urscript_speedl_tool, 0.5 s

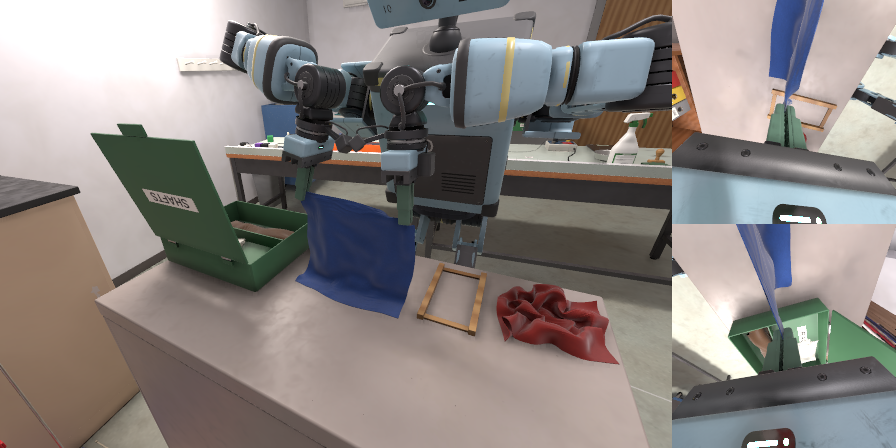R -82 220 606, -26 97 4, -48 -9 -87, 2. L 113 236 500, 2 99 -12, 49 9 87, 3. Base. Camera 420, -2 44 90, 100 5 0

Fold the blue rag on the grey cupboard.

speedl(in_tool([0.013, -0.063, 0.057, 0.00, 0.00, 0.00]), a=5) # right
rq_move(251) # right
speedl(in_tool([0.004, 0.062, 0.060, 0.00, 0.00, 0.00]), a=5) # left
rq_move(243) # left
set_base([0.000, 0.000, 0.000])
